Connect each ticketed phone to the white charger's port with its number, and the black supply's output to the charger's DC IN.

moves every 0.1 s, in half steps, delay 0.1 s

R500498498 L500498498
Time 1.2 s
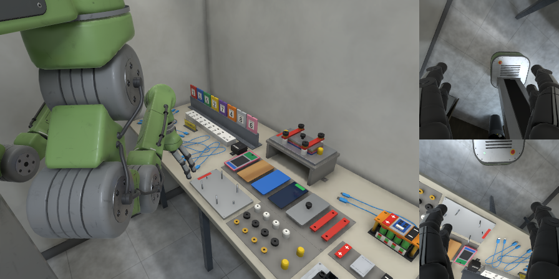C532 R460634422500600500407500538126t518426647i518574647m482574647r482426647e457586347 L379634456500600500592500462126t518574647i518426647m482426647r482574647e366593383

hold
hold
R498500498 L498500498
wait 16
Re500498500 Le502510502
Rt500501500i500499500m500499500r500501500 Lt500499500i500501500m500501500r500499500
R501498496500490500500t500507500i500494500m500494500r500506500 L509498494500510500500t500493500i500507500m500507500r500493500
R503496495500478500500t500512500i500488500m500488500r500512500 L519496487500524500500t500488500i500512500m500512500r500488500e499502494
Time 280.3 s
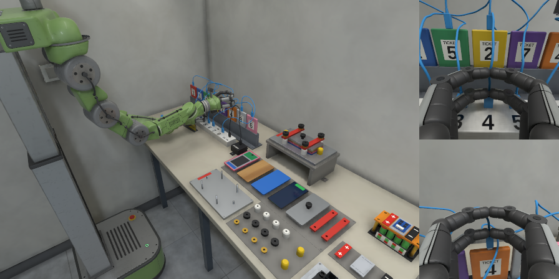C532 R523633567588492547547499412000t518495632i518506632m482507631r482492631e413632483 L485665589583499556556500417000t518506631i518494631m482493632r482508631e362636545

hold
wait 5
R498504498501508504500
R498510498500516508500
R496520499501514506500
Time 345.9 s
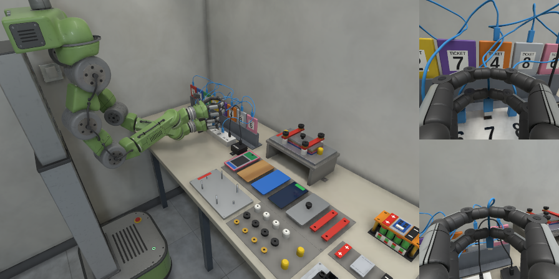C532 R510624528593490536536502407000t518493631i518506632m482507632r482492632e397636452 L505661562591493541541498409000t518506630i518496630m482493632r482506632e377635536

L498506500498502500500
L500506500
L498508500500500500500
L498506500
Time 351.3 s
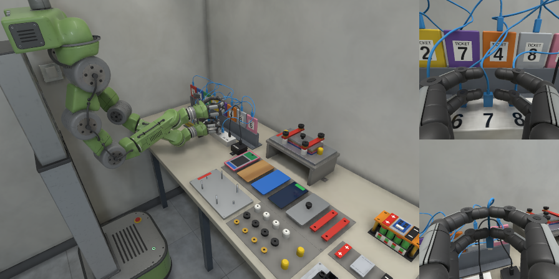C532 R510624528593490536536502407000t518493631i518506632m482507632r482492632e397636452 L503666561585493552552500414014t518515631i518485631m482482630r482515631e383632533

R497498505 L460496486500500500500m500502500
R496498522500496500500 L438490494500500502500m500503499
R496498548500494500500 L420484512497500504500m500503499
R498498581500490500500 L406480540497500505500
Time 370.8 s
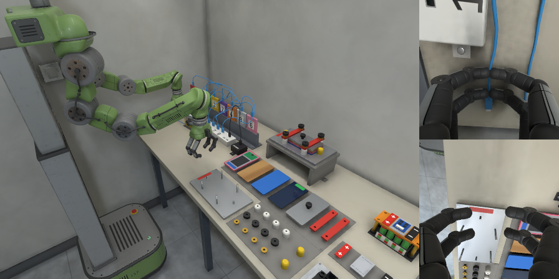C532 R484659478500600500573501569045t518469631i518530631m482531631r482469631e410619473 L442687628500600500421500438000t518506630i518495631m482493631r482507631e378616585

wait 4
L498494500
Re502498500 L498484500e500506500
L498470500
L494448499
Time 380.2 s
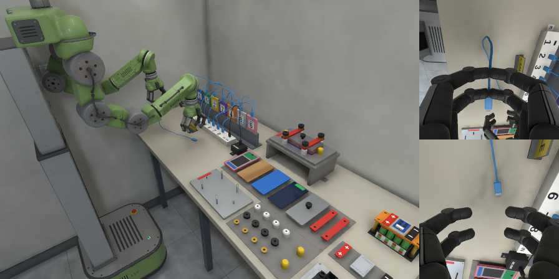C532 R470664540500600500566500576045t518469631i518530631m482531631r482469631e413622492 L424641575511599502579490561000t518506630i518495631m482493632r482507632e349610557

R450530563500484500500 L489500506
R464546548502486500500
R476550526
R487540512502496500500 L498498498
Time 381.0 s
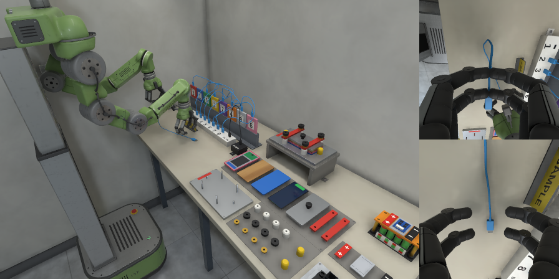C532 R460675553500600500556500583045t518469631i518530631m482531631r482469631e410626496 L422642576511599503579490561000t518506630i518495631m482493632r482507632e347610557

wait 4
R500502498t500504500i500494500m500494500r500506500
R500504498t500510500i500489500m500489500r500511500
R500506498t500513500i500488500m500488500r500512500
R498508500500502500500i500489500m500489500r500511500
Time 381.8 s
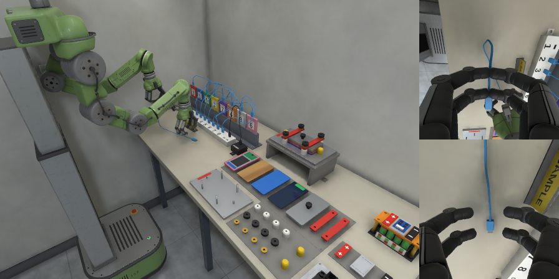C532 R460676553500600500556500583037t518473631i518526631m482526631r482474631e410627496 L422642576511599503579490561000t518506630i518495631m482493632r482507632e347610557

R498512500t500507500i500495500m500495500r500505500
R500512500t500494499i500498499m500498499r500501499
R500510500t500498498i500494497m500494497r500506497
R500510500t500501500i500499500m500498500r500502500
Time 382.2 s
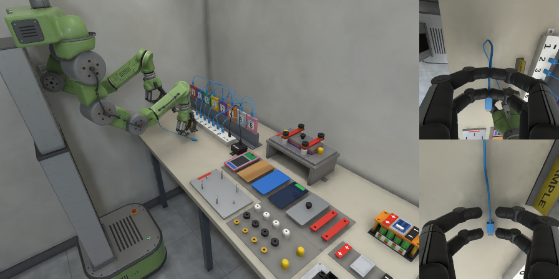C532 R460678553500600500557500583018t518482631i518517631m482517631r482483631e410627496 L422642576511599503579490561000t518506630i518495631m482493632r482507632e347610557

R500510498500502500500t500506501
R500510498t500503500i500498500m500498500r500502500
R500510500t500505497i500492496m500493496r500508496
R500512500t500501500i500501500m500501500r500499500
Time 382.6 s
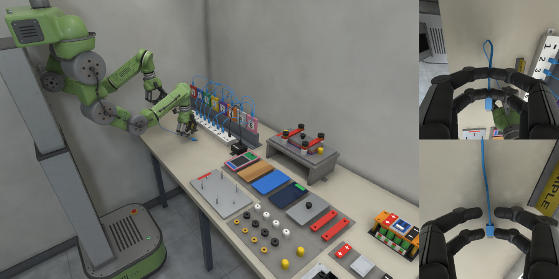C532 R461680553500600500557500582015t518484631i518515630m482514630r482486630e410628496 L422642576511599503579490561000t518506630i518495631m482493632r482507632e347610557

R498520500
R498526498
R498524500i500502501
R500518498r500499501
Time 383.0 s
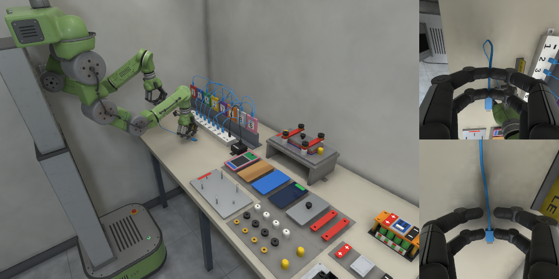C532 R461685553499600500557501582014t518485630i518515630m482514630r482486630e410629496 L422642576511599503579490561000t518506630i518495631m482493632r482507632e347610557

R498510500
hold
hold
hold
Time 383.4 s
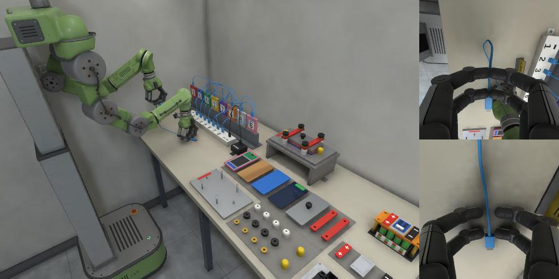C532 R461687553500600500557500582014t518485631i518515630m482515630r482485631e410629496 L422642576511599503579490561000t518506630i518495631m482493632r482507632e347610557

Rt500505500i500495500m500496500r500505500
hold
Rt500505500m500495500r500505500
Rt500504500i500495500m500495500r500505500
Rt500503500i500495500m500495500r500505500
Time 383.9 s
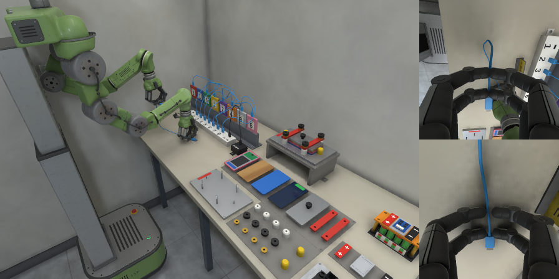C532 R461687553500600500557500582005t518490631i518511630m482511630r482489631e410629496 L422642576511599503579490561000t518506630i518495631m482493632r482507632e347610557

Rt500503500i500495500m500495500r500505500
Rt500504500i500495500m500498500r500505500
Rt500505499i500494499m500500499r500500499
Rt500505499i500494499m500500499
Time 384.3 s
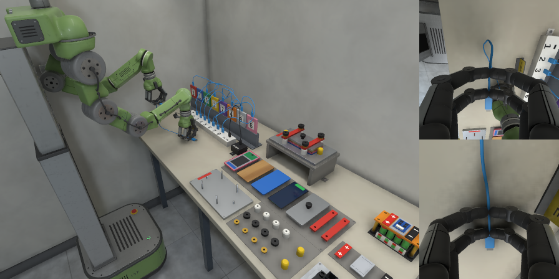C532 R461687553500600500557500582000t518492632i518508632m482508631r482492632e410629496 L422642576511599503579490561000t518506630i518495631m482493632r482507632e347610557

Rt500503497i500495497m500495498r500506497
Rt500504496i500492495m500493497r500508496
Rm500493497
Rt500505496i500492495m500492496r500509496
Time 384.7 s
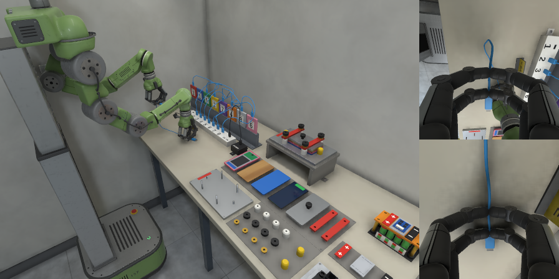C532 R461687553500600500557500582000t518493632i518507632m482508631r482493631e410629496 L422642576511599503579490561000t518506630i518495631m482493632r482507632e347610557

Rt500506496i500491494m500491495r500509495
Rm500490495r500510495
Rt500507495i500490493m500489494r500511493 L498500498
Ri500489493r500512493 L498508498
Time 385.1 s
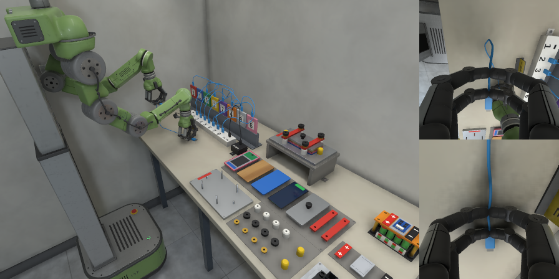C532 R461687553500600500557500582000t518493631i518507631m482508631r482493631e410629496 L422642576511599503579490561000t518506630i518495631m482493632r482507632e347610557

Rt500508495i500488493m500488493 L498516500
Ri500488492m500487492r500513492 L498526500
R500498498t500509494i500487491r500514491 L498534498
R500492498t500508495i500488493m500488493r500513493 L498540498
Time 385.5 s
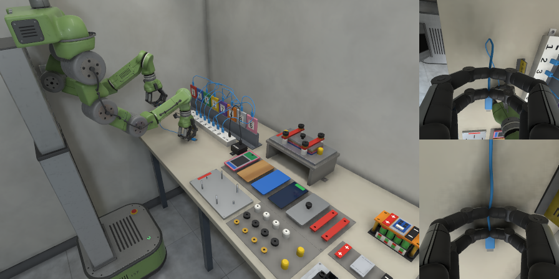C532 R461687553500600500557500582000t518494631i518507631m482508631r482493631e410629496 L422645576510599502579490561000t518506630i518495631m482493632r482507632e346612557

R498482500t500505497i500492495m500491495r500509495 L498542498
R498464500t500504497i500493496m500493496r500508496 L500542500
R498446500500494498500 L500542502500502500500
R500434502500478498500 L499536504500510500500
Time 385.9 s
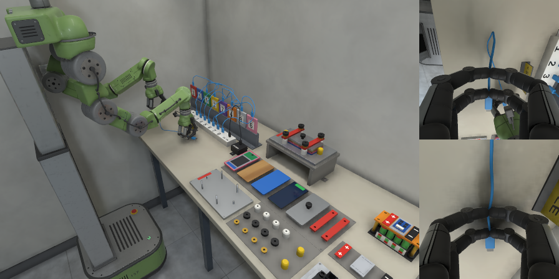C532 R461684553500600500557500582000t518493631i518507631m482508631r482493632e410629496 L422653576510599503579490561000t518506630i518495631m482493632r482507632e345618556

R497434504500458498500t500505497i500492495m500491495r500509495 L502530509502522498500
R499438506501436496500t500506496i500490494m500490494r500510494 L505524513504534499500
R497446505501416496500t500507495i500489493m500489493r500511493 L507520518504542501500
R497450505499406494500t500508495i500488492m500488492r500513492 L508516520506546501500
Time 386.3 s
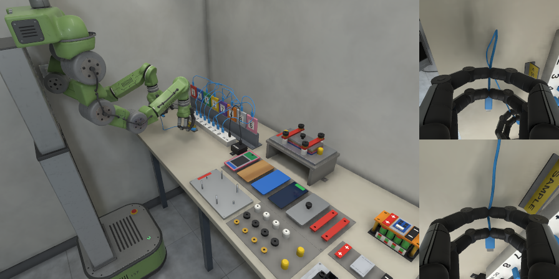C532 R461671554502600501533498594000t518493631i518507631m482508631r482493632e410625497 L423660578511599502587490549000t518506630i518495631m482493632r482507632e345620557

R497452505499402494500t500508494i500487491m500486491r500514491 L510516522506548499500
R498452508498400491500t500509494i500486491 L510516520506550499500
R498452508498400491500 L510516520506550501500
R496452507496402491500 L510516522506548501500
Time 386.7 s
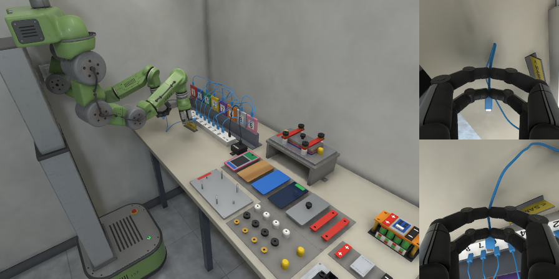C532 R461661556505600503466499594000t518494631i518506631m482508631r482493631e409620497 L425664582511599502598489517000t518506630i518495631m482493632r482507632e347620558

R496452507496402491500e498460502 L508516522506548501500e507502506
R496452507494402491500e498474500 L508514520506548499500e509494508
R499450506494402491500 L510514520506550499500
R499452506494402491500 L510516520504548501500
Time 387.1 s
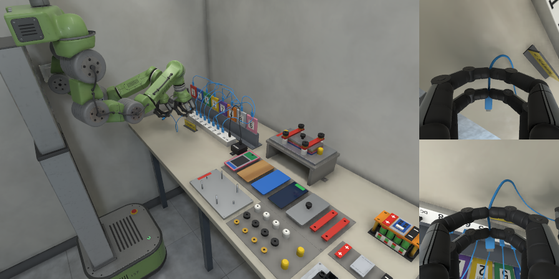C532 R460651558509599505414505550000t518494631i518507631m482508631r482493631e409613497 L427667587510599502598490482000t518506630i518495631m482493632r482507632e349619559

R497454505492402488500 L508514520506546501500
R497460505492402488500 L507510516506542499500
R497468504490402488500 L504504511507534497500
R498476502490400490500 L501500506507526495500
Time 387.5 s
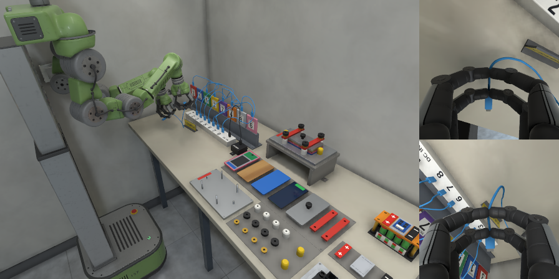C532 R460642559512599507402513484000t518494631i518506631m482508631r482493631e408608497 L429671591510599503587492451000t518506630i518495631m482493632r482507632e352619561

R496484499488400489500 L500494502509518496500
R498490498488402489500 L498492498509514496500
R498490498488404489500 L498488498509512496500
R498490498488402487500e496498497 L496490497507512495500
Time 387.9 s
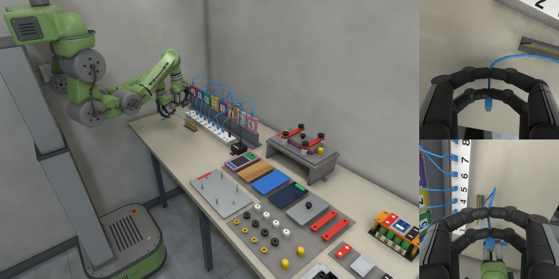C532 R460639560514599509437515424000t518494631i518506631m482508631r482493631e407603497 L430670592514599506578493438000t518506630i518495631m482493632r482507632e350619560

R498490500488402487500e500504500 L498490500507512495500
R499490504489410484500e496512499 L499486504512512492500e495502497
R502482511495422474500e489512494 L504472513519510486500e476496489
R502480519504440462500 L505454524529506477500
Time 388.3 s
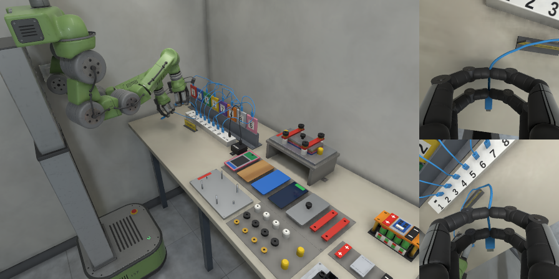C532 R460637560516598511500511401000t518494631i518506631m482508631r482493631e407603496 L430668592518598511572494431000t518506630i518495631m482493632r482507632e347620559

R504472529514460450500 L511432537542500466500
R504466540524474442500 L514418550549496457500
R507464544531484437500 L515412556553496451500
R511464547532488433500 L518410561555496450500
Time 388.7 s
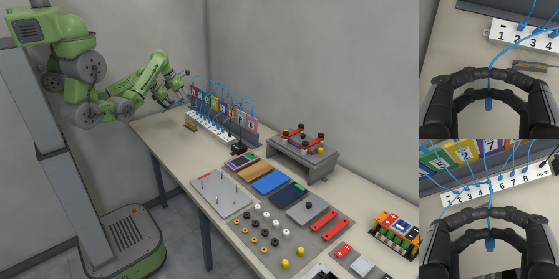C532 R462631566542587526536511407000t518494631i518506631m482508631r482493631e400610491 L433655600539585535570497429000t518506630i518495631m482493632r482507632e338621555

R512464549532490431500 L520410561557494450500
R512464551532490431500 L522410562557494450500
R512466549530492431500 L520410561557494450500
R511468547530494431500 L520412561555494450500
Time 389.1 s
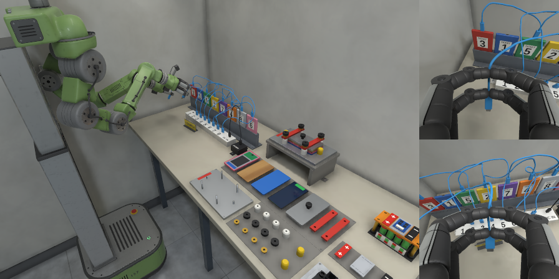C532 R466623577572552546548510413000t518494631i518506631m482508631r482493631e393621483 L438636614561549563572500431000t518506630i518495631m482493632r482507632e329626552

R511470547528496432500 L519416559555496452500
R508476540524496444500 L517430548545498460500
R506482532517498458500 L513450535535498470500
R503488517511498476500 L508470520520498482500
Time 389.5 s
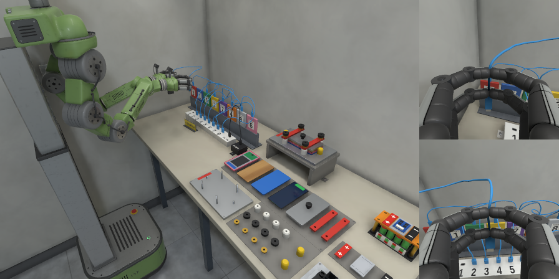C532 R469616587584507554554502416000t518494631i518506631m482508631r482493631e392629482 L442618626567503574574501433000t518506630i518495631m482493632r482507632e329631552

R501494506t500507495i500488493m500488492r500513492 L503486507
Rt500504497i500492495m500491495r500509495 L498494500503500496500
Rt500504498i500493496m500493496r500508496
hold
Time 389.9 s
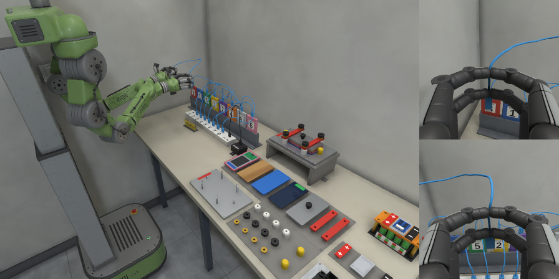C532 R469614589584495555555500416000t518494631i518506631m482508631r482493631e392631483 L443614629567491574574500433000t518506630i518495631m482493632r482507632e331634553

hold
hold
hold
hold
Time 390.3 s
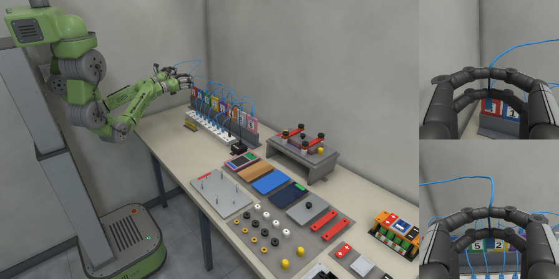C532 R469614589584495555555500416000t518494631i518507631m482508631r482493632e392631483 L443614629567491574574500433000t518506630i518495631m482493632r482507632e331634553

hold
R498504498 L498504498
R498518498e500518500 L498518498e502518500
R500536498e500538500 L498536500e502538500
R500548498e500550500 L500548500e502550500
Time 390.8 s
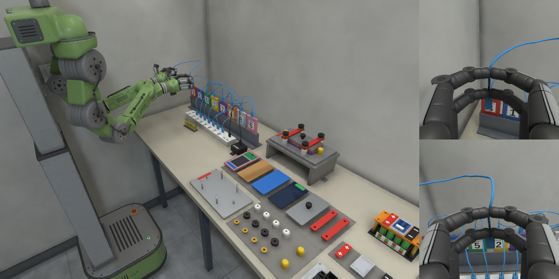C532 R469615589584495555555500416000t518494631i518507631m482508631r482493632e392632483 L443616629567491574574500433000t518506630i518495631m482493632r482507632e331635553

R500550500500500498500e500550500 L500550498e502550500
R498548500e500548500 L498546498e500548500
R496536497e500542500 L498536498e500542500
R496518497e500526500 L498518498e502524500
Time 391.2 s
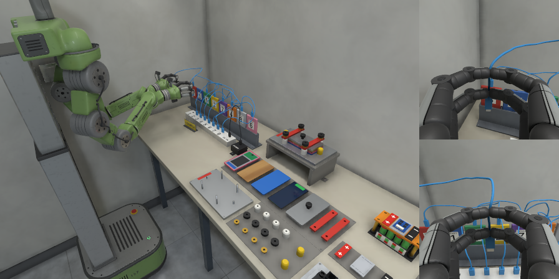C532 R469626589584495555555500416000t518494631i518507631m482508631r482493632e392642483 L443626629567491574574500433000t518506630i518495631m482493632r482507632e331645553

R498504498
hold
hold
hold
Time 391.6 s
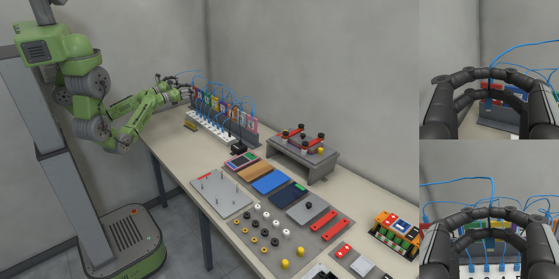C532 R469628589584495555555500416000t518494631i518507631m482508631r482493632e392645483 L443628629567491574574500433000t518506630i518495631m482493632r482507632e331648553

hold
hold
R494494511 L491490516502504500500
R489492526 L485482534502506498500
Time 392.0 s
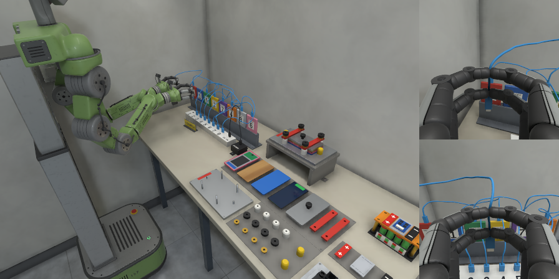C532 R469628589584495555555500416000t518494631i518507631m482508631r482493632e392645483 L443629629567491574574500433000t518506630i518495631m482493632r482507632e332648553

R483504542 L481478543502508498500
R483526552500500502500 L482480539502508498500
R489558553 L487484526
R494582552
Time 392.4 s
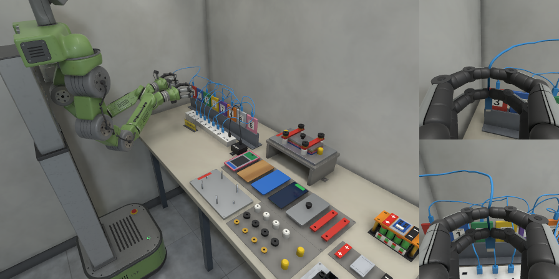C532 R467630597584495554554500416000t518494631i518507631m482508631r482493632e393645490 L440625636570489570571501429000t518506630i518495631m482493632r482507632e332645553

R498586559m500492495r500508495
R500574569t500505496i500491494m500490494r500510494 L501498496500500498500
R503560568t500506496i500490494m500489494
R503552556t500507496i500489493m500488493r500512493 L498498498
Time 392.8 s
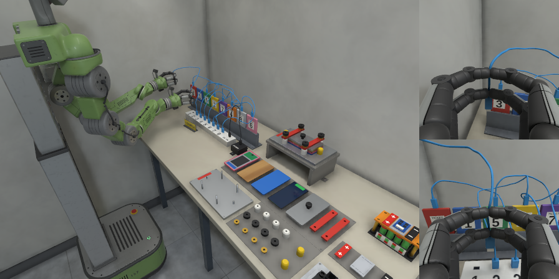C532 R467646610584495554554500416000t518494631i518506631m482508631r482493632e395645501 L440624638571489570570501429000t518506630i518495631m482493632r482507632e332645553

R502546533t500508495i500488492m500487492r500513492
R502542513t500508494i500486491m500486491r500514491
R502534500
R502522498
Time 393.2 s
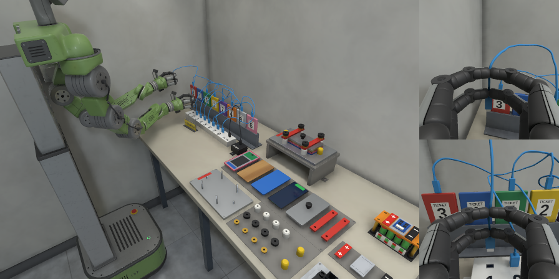C532 R467657618584495554554500416000t518494631i518506631m482508631r482493632e397642511 L440624638570489570570500429000t518506630i518495631m482493632r482507632e332645553

hold
Rt500506496i500490494m500489493r500511493
Rt500504498i500493496m500493496r500508496
hold
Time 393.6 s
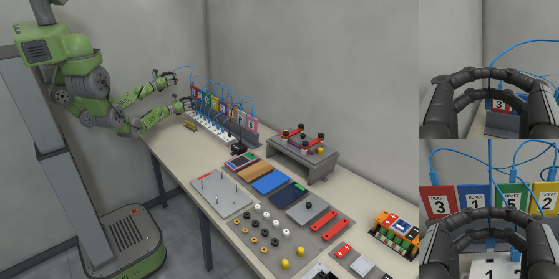C532 R468660618584496554554500416000t518494631i518506631m482508631r482493632e398642512 L440624638571488570570500429000t518506630i518495631m482493632r482507632e332645553

Rt500504497
hold
L501498496
L501496496
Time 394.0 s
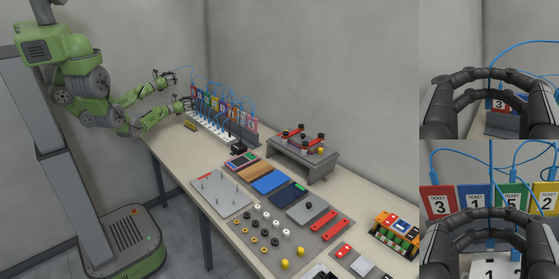C532 R467660618584496554555500416000t518493631i518506631m482508632r482493632e398642512 L440624638571488570570500429000t518506630i518495631m482493632r482507632e332645553

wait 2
L499498496
hold
R498500498
R495504497
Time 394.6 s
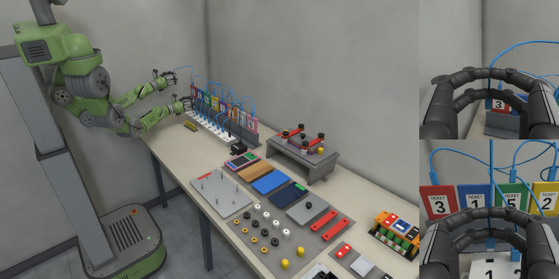C532 R467660618584496554555500416000t518493631i518506631m482508632r482493632e398642512 L440624637571488570570500429000t518506630i518495631m482493632r482507632e332645553

R491508494500498500500
R489512494
R491512494502498498500
R495510495
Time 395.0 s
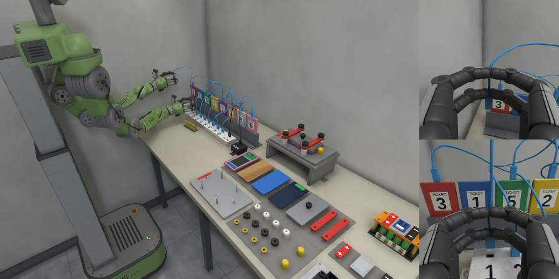C532 R466662618583496555555500417000t518493631i518506631m482508632r482493632e397643511 L440624637571488570570500429000t518506630i518495631m482493632r482507632e332645553

R496508497
R498508498
hold
hold
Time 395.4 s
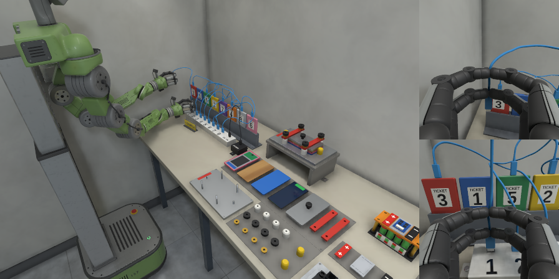C532 R465663618583495555556501417000t518493631i518506631m482508632r482493632e397643511 L440624637571488570570500429000t518506630i518495631m482493632r482507632e332645553

Rt500505497i500492495m500491495r500509495
R500502498t500506496i500491494m500490494r500510494
Rt500507496i500489494m500489493r500511493
Rt500508495i500488493m500487492r500513492
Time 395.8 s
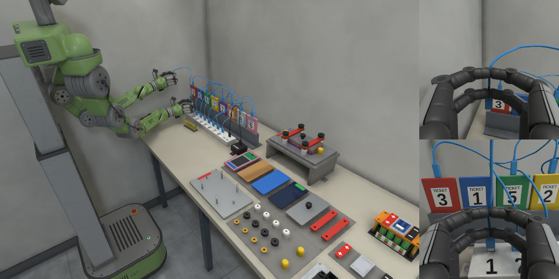C532 R465664618583494555556501417000t518494631i518506631m482508632r482493632e397643511 L440624637571488570570500429000t518506630i518495631m482493632r482507632e332645553

Rt500508494i500487491m500486491r500514491
R499504496t500509494
R497508493502502502500
R495516493
R495526493
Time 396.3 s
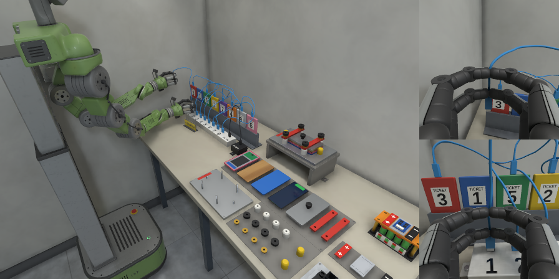C532 R465664618583494555555501417000t518494631i518506631m482508632r482494632e397643512 L440624637571488570570500429000t518506630i518495631m482493632r482507632e332645553

R495532493500502502500i500486491
R497534493
R499534494
Rm500485490
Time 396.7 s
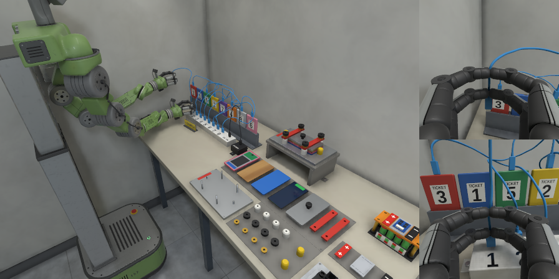C532 R465666617584494554554503416000t519494631i518507631m482509632r482494632e397642513 L440623637571488570570500429000t518506630i518495631m482493632r482507632e332645553

R499524494
R499522494r500514490
R499512496
R499502496
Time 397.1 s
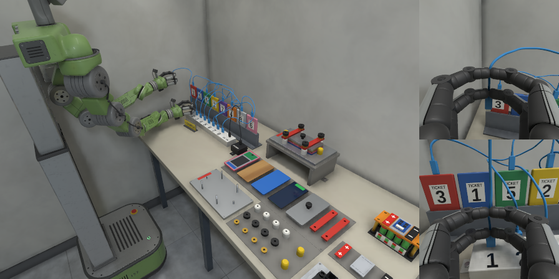C532 R465666617584494554554503416000t519494631i518507631m482509632r482494632e397642514 L440623637571488570570500429000t518506630i518495631m482493632r482507632e332645553

R499496496
hold
hold
hold
